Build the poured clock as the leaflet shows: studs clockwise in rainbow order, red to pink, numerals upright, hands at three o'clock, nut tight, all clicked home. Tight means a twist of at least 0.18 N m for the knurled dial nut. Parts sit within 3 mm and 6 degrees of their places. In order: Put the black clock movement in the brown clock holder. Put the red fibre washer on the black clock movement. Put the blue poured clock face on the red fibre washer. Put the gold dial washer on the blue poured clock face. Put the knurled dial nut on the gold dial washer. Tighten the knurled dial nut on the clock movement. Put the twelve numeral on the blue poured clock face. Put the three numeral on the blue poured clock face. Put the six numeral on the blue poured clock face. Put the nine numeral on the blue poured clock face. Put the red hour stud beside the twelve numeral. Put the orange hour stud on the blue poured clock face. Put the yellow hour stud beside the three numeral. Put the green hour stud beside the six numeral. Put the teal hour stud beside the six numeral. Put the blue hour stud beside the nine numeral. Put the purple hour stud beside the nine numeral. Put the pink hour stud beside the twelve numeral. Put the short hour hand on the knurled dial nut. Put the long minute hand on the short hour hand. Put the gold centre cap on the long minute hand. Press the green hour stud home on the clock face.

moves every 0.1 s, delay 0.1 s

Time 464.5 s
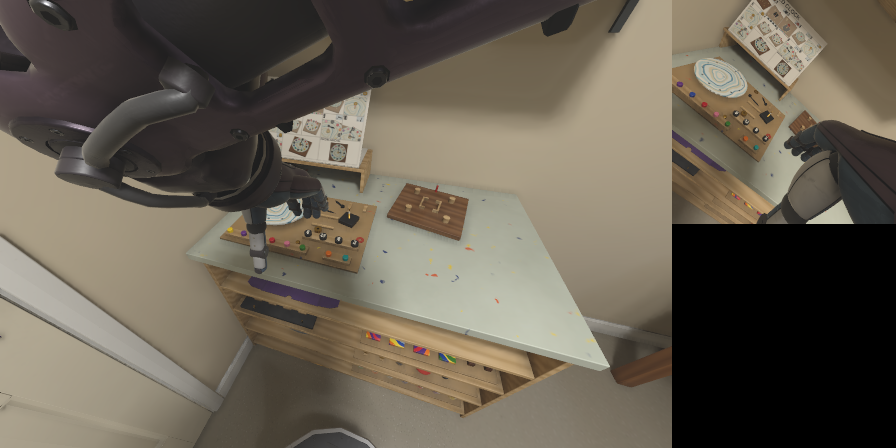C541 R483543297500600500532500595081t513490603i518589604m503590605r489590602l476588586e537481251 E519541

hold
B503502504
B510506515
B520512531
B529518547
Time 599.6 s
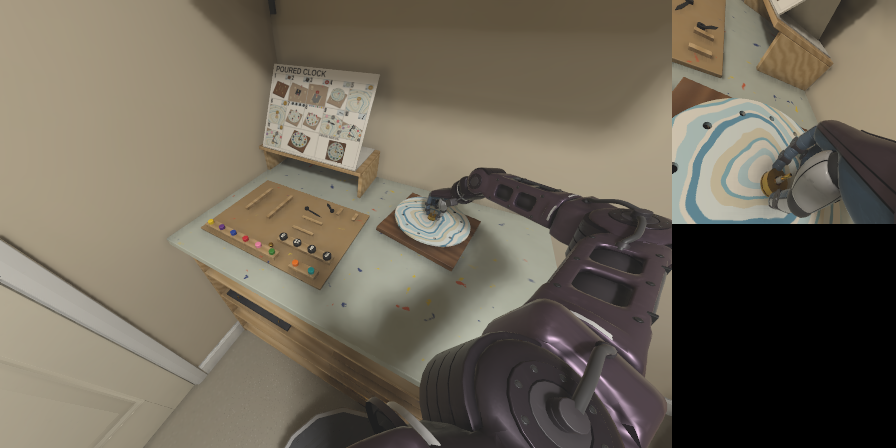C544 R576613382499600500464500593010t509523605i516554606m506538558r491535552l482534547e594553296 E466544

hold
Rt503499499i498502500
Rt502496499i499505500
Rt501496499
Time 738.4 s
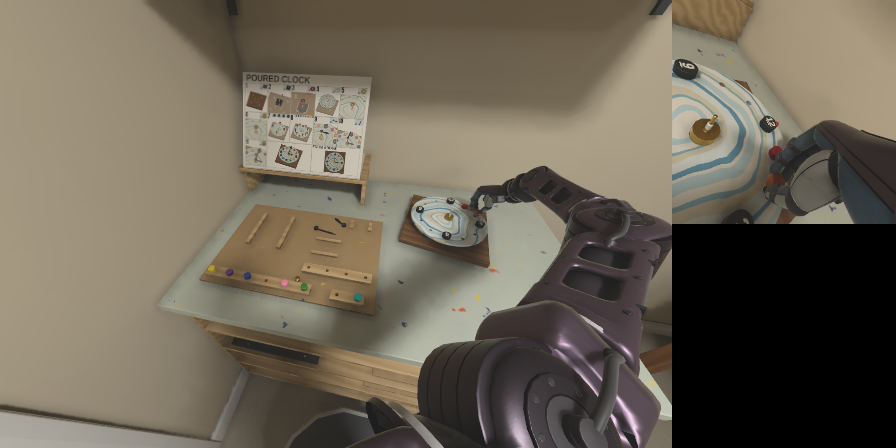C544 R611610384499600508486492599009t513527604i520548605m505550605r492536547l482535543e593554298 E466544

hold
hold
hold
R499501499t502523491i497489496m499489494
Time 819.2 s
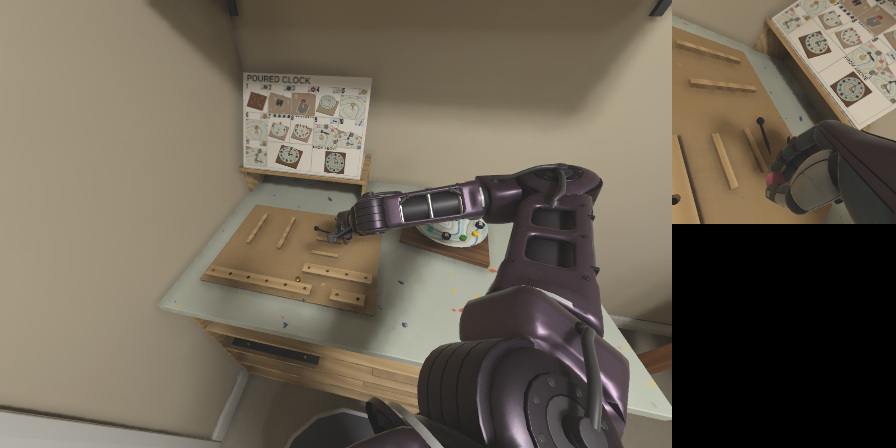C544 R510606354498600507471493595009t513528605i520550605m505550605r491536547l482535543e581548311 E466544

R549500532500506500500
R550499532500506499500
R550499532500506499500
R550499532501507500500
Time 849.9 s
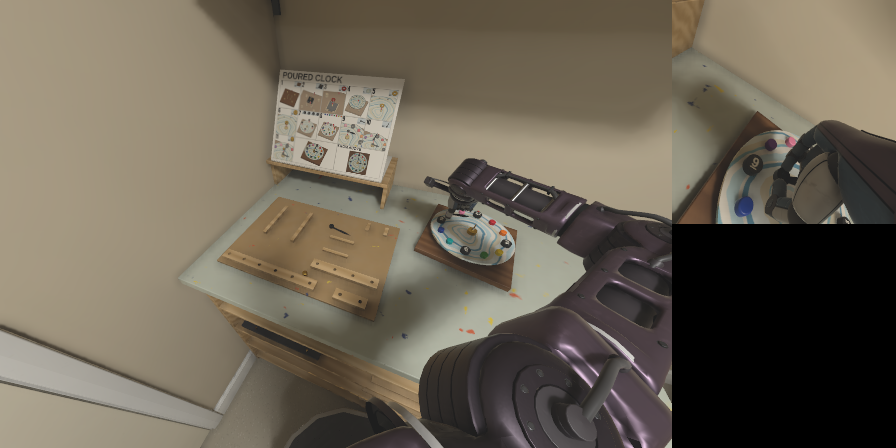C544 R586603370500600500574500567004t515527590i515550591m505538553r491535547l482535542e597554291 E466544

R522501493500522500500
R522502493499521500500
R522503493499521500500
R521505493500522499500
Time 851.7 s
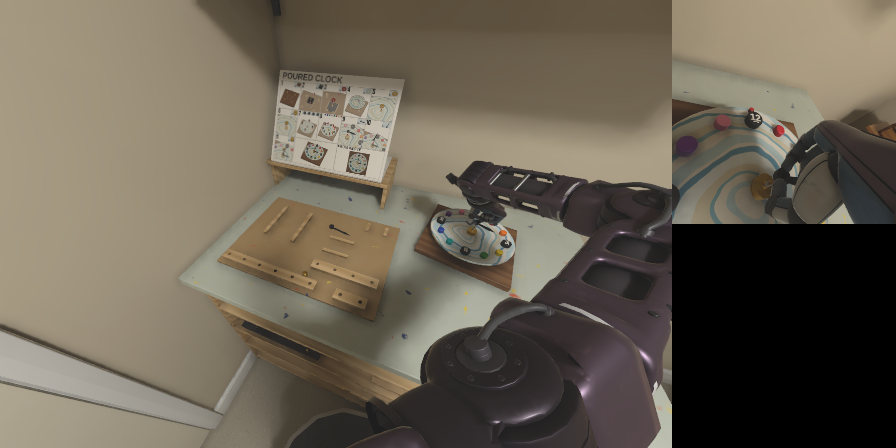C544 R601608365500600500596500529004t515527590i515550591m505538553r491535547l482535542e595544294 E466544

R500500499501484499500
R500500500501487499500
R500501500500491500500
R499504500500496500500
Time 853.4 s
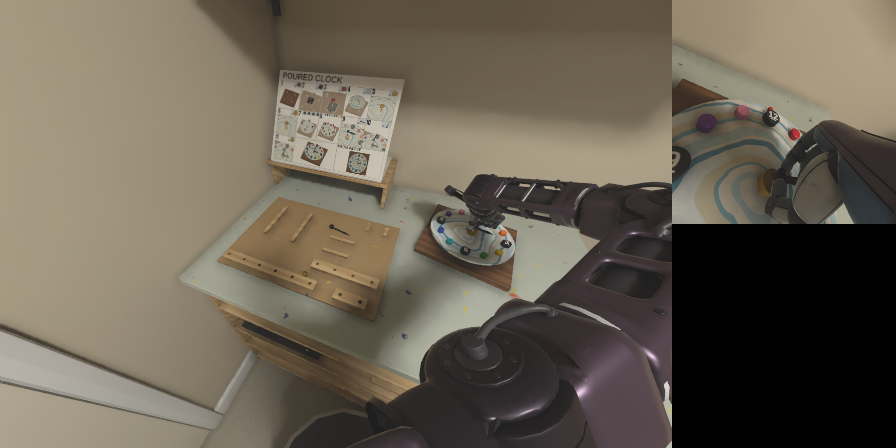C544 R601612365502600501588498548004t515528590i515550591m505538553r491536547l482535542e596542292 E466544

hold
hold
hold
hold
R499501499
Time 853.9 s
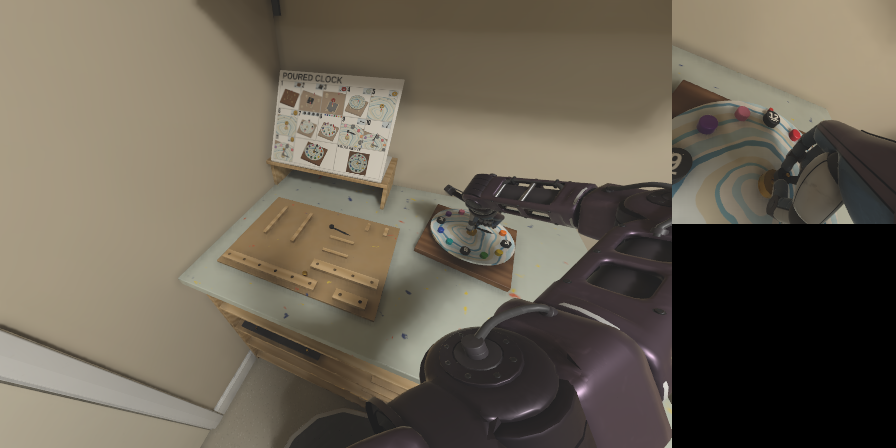C544 R601612366501600502588498548004t514528590i515551592m505538553r491536547l482535542e596542292 E466544

hold
R499502500
R499502500
R499503500
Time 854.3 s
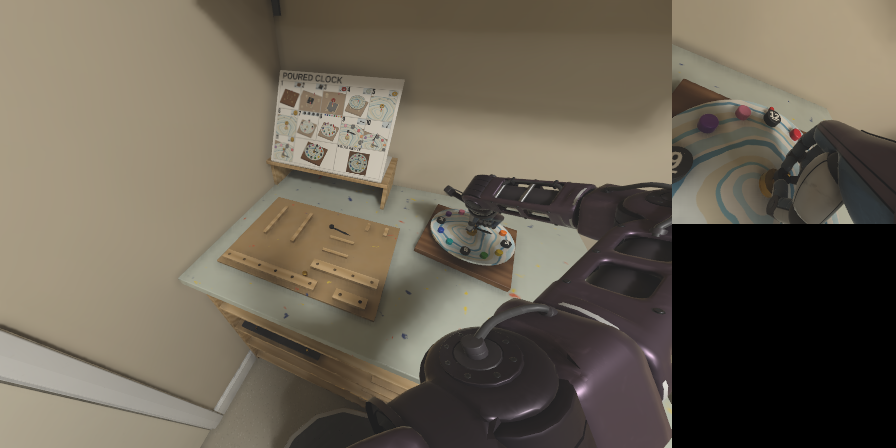C544 R601613366502600502588498548004t514528590i515551592m505538553r491536547l482535542e596542293 E466544

hold
hold
R499501500
R499500500
R499499500
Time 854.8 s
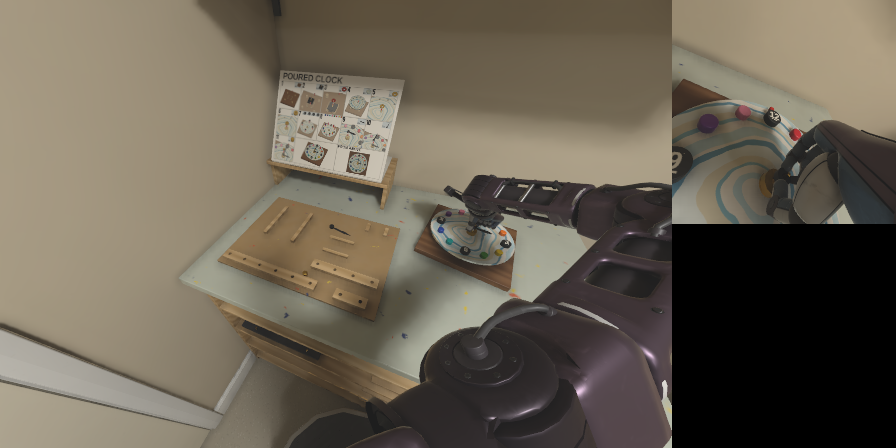C544 R601613366502600502588498548004t514527590i515551591m505538553r491536547l482535542e596542293 E466544

R499497499
Rt501515492i503484490
Rt501511494i503487492
hold
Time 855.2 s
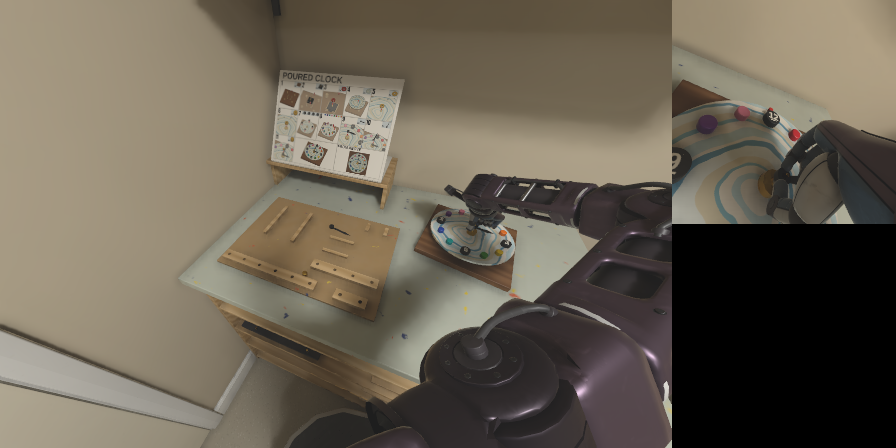C544 R601612365502600502588498548004t514527590i515550592m505538553r491536547l482535542e596542292 E466544

hold
R499500500501502500500
R500500500501505499500
R500500500501506499500
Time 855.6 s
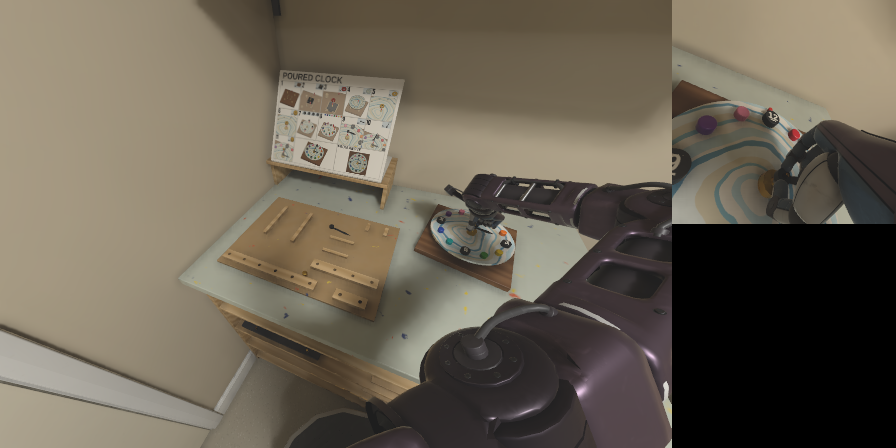C544 R601612366502600502589497546004t514527590i515550591m505538553r491536547l482535542e596542293 E466544

R500500500500505499500
R499500500500503499500
hold
hold
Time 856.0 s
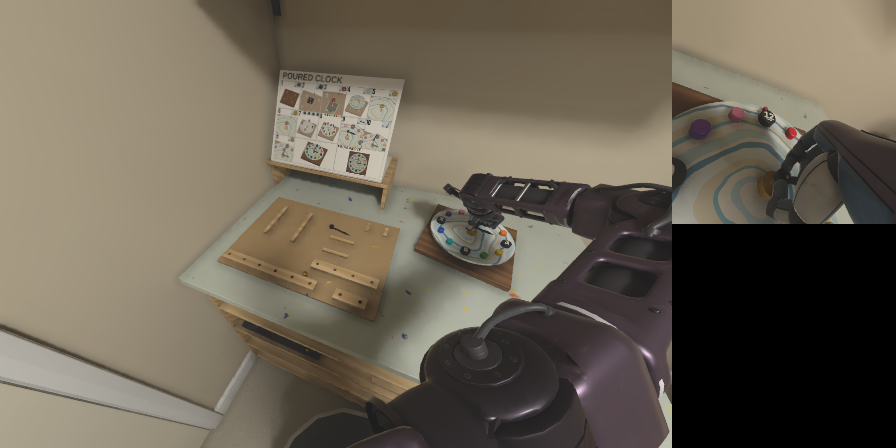C544 R601612366503600502591496541004t514527590i515550591m505538553r491536547l482535542e595543294 E466544

hold
R498500499
R498501499
R499502499499500500500
R499502500
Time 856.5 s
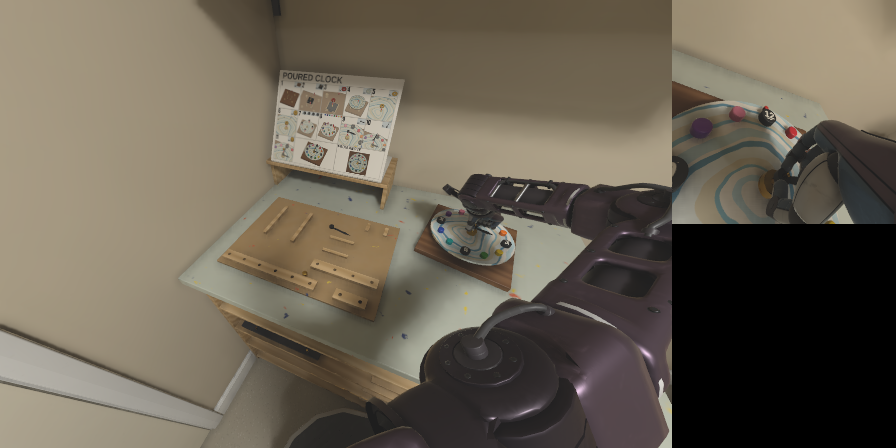C544 R601613366503600502591496541004t514527590i515550591m505538553r491536547l482535542e595543294 E466544

R499503500t501513494i503487492
Rt501515493i503485491
Rt502516491i504484489
Rt502517491i504483489
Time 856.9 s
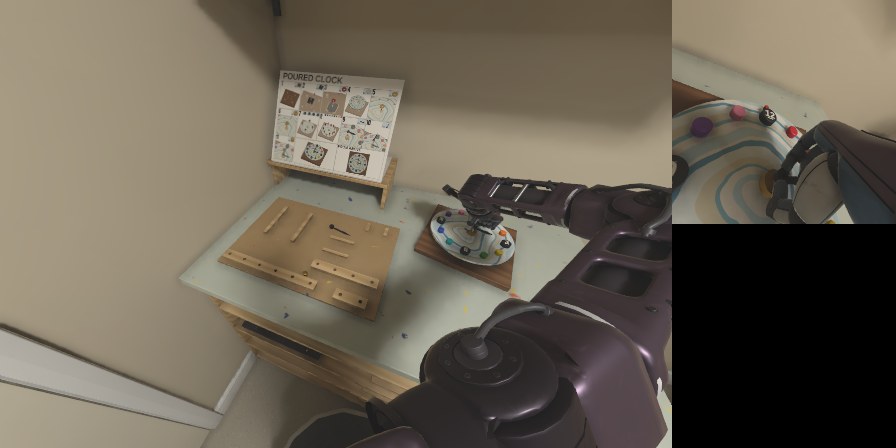C544 R601613366503600502591496541005t514527590i515550591m505538553r491536547l482535542e595544294 E466544

hold
hold
R499501500
R499500500
R499499500
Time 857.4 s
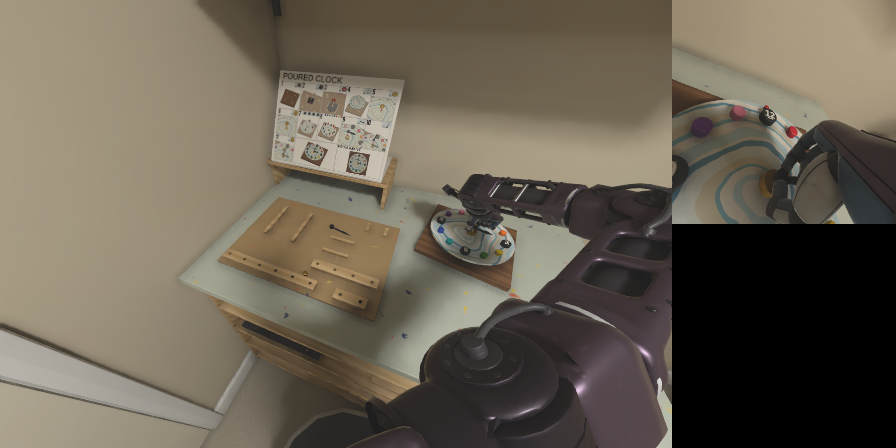C544 R601613366503600501591497541004t514527590i515550591m505538553r491536547l482535542e595543294 E466544

R499498500
Rt501516492i503485490
R499498499t501515492
hold
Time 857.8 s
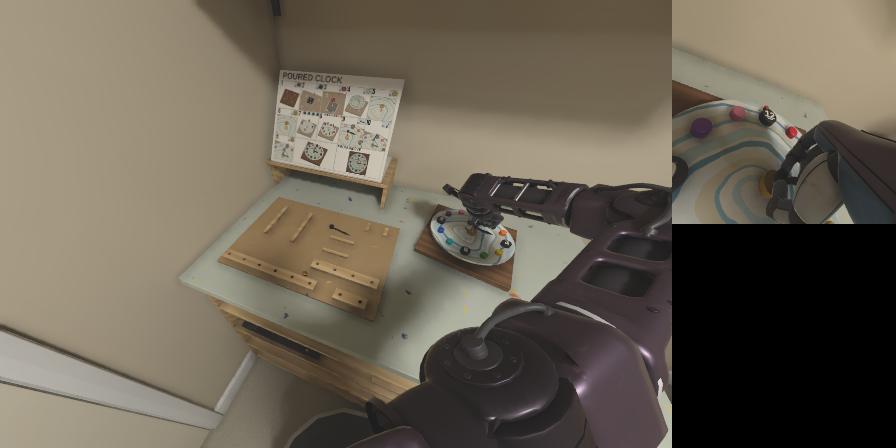C544 R601612366503600501591497541004t514527590i516550591m505538553r491536547l482535542e595543294 E466544

hold
R499499500
hold
R500500500501501499500
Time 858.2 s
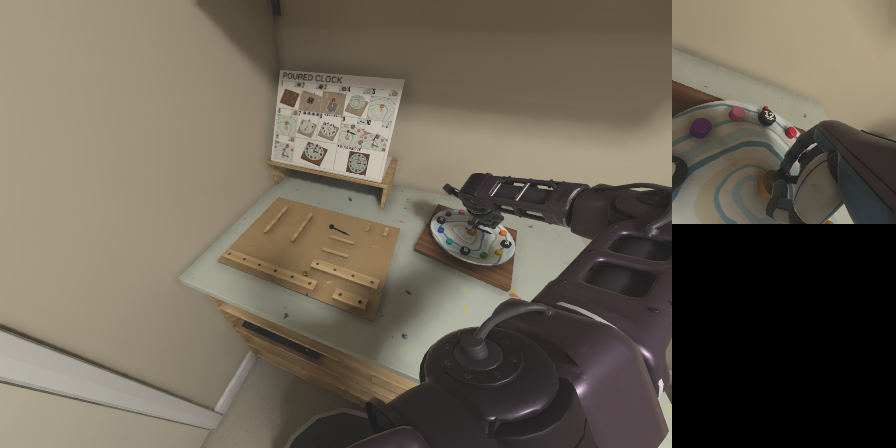C544 R601612366503600501591497541004t514527590i516550592m505538553r491536547l482535542e595543294 E466544

R500500500502502498500
hold
hold
hold
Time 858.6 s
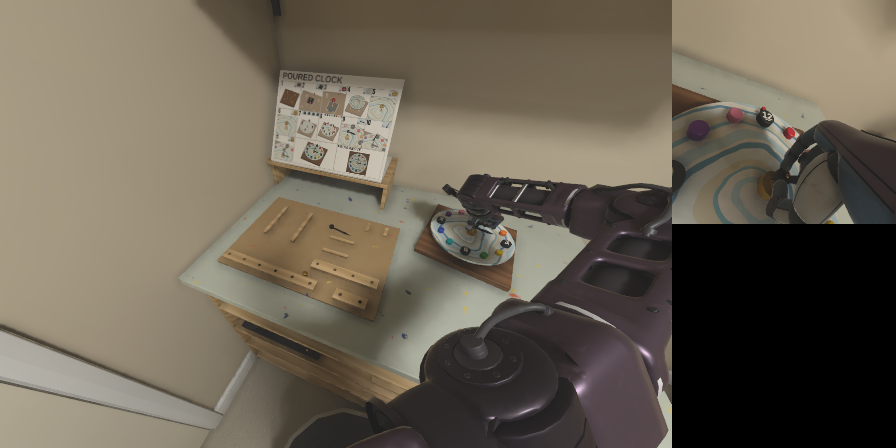C544 R601612366505600503592494540004t514527590i516550591m505538553r491536547l482535542e595543294 E466544

R499500499499500500500
hold
R499501500
R499501500
R499502500
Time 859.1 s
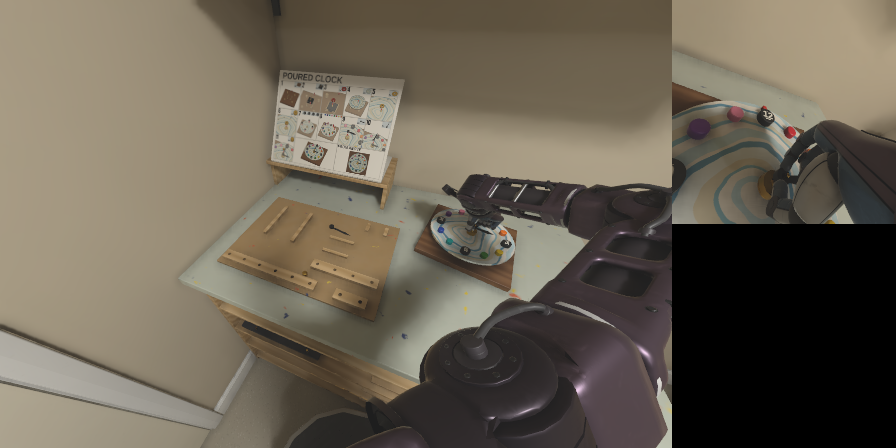C544 R601613366505600502592495540004t514527590i516550591m505538553r491536547l482535542e595544294 E466544

R499503499t502516492
Rt503517491i503484489
Ri503483489
hold
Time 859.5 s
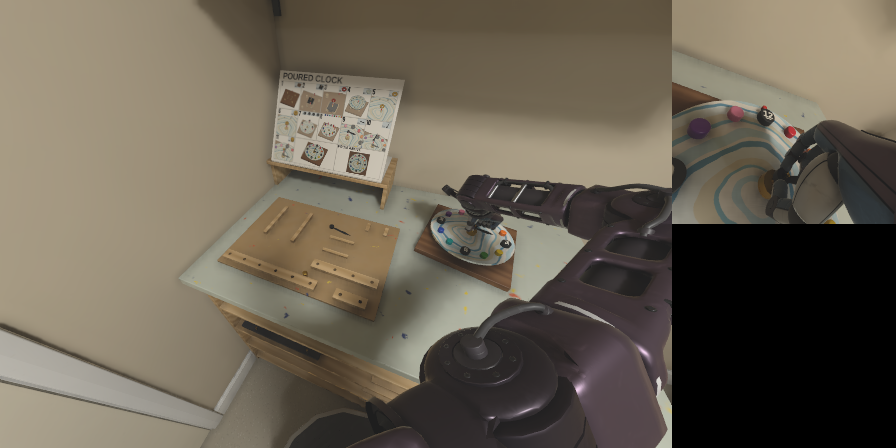C544 R601613365505600502592495540004t514527590i515550591m505538553r491536547l482535542e595544294 E466544

hold
R499499500
R499499500500498500500
R499500500500493500500
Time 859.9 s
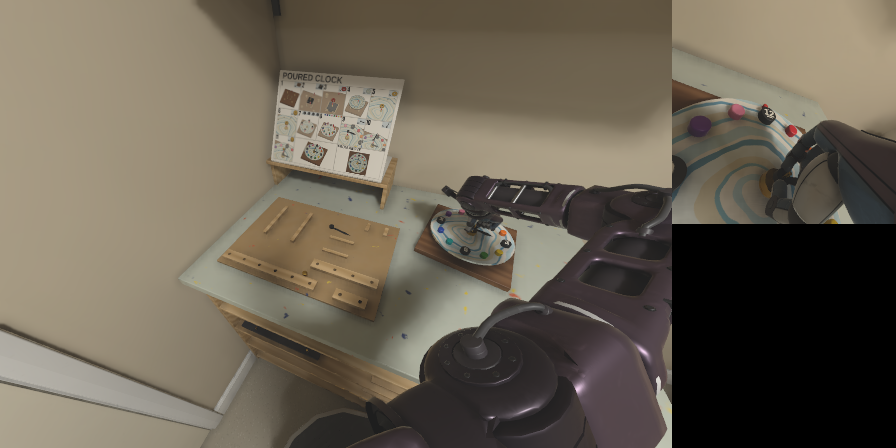C544 R601614366505600502591495540004t514527590i515550591m505538553r491536547l482535542e595544294 E466544

R499500500500490500500
R499500500500489500500
R499501501500492500500
hold
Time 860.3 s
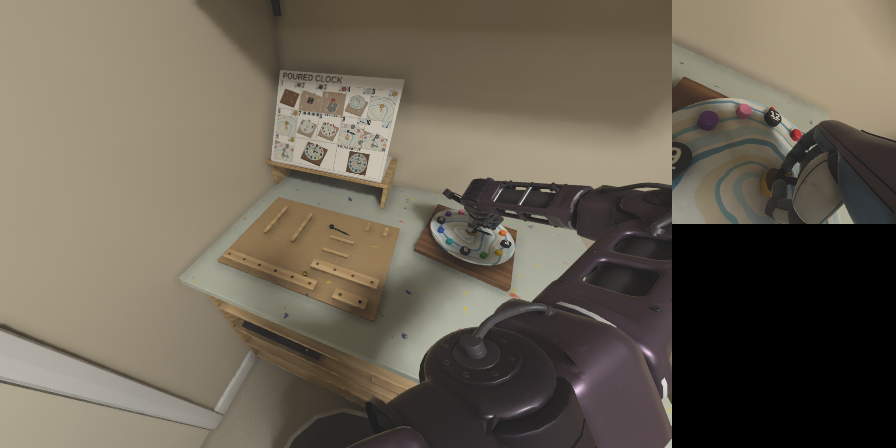C544 R601614366504600503585495552004t514527590i515550591m505538553r491536547l482535542e596542292 E466544

R499501500
hold
hold
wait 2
R499502501500499500500
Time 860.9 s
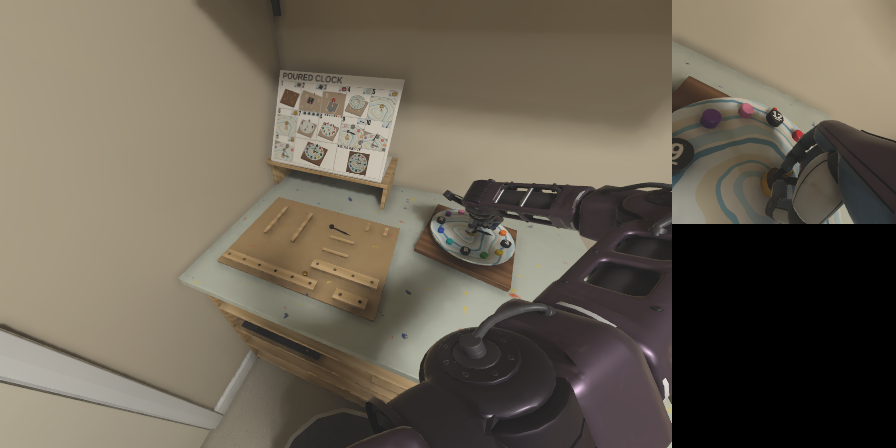C544 R601614366504600503585495553004t514527590i515550591m505538553r491536547l482535542e596542292 E466544

R499504501500498500500
R499505501
R499507501
R499509501
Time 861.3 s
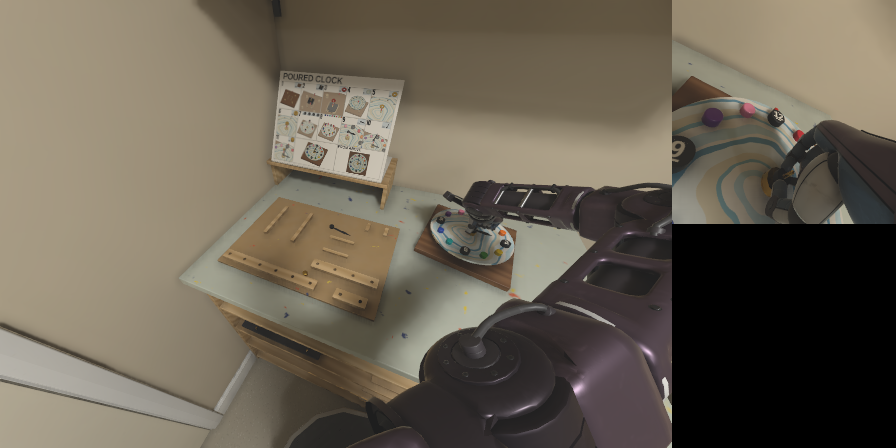C544 R602615366504600504584495554005t514527590i515550591m505538553r491536547l482535542e596542293 E466544

R499510501
hold
R498509501
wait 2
R500501502500500500500
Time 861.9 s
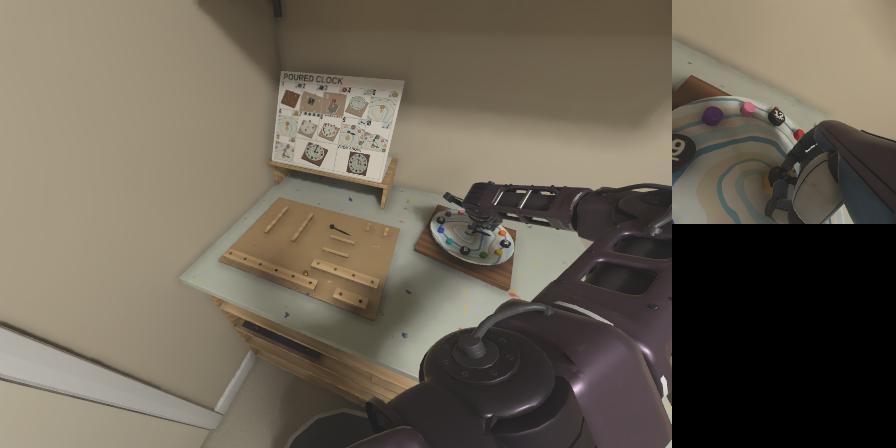C543 R602615367504600504584494554005t515526589i515550591m505538553r491536547l482535542e596542294 E466544

hold
hold
R499502501t502519490i503485490
R499500501
hold
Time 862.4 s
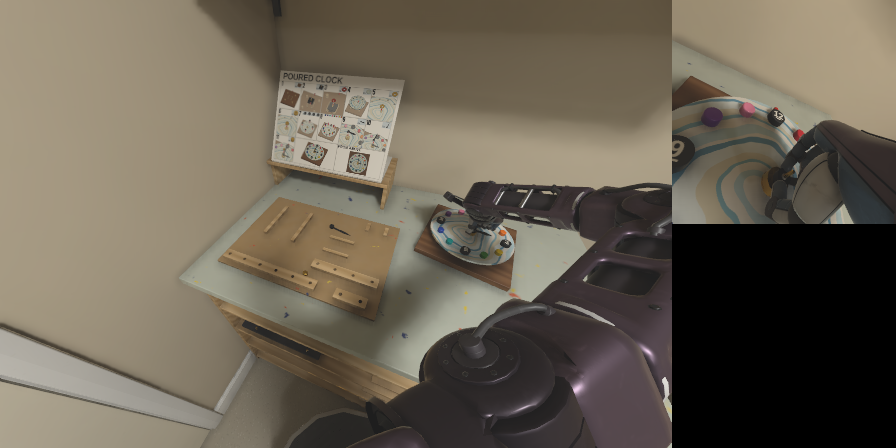C544 R602615366504600504584495554005t515526590i516549591m505538553r491536547l482535542e596542293 E466544

hold
hold
hold
R499500500
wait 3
Rt501512494i501490494
Rt500502499i500498499
Rt500498500i500502500
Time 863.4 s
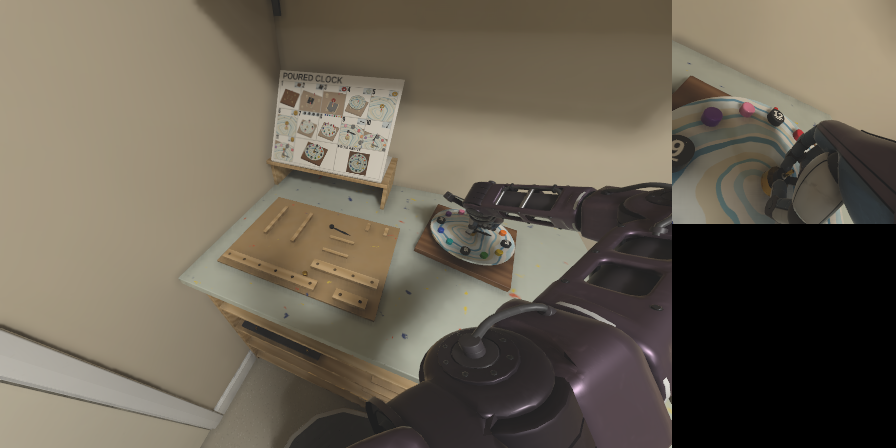C544 R601615366504600504584494554005t514526590i515550591m505538553r491536547l482535542e596541292 E466544

Rt500496501i500504500
Rt500494501i500507500m500500501r500499501l500499501
Rt499494501i499507500m500499505r500499504l501498502
Rt500498500i499504500m500500505r500499503l500499503
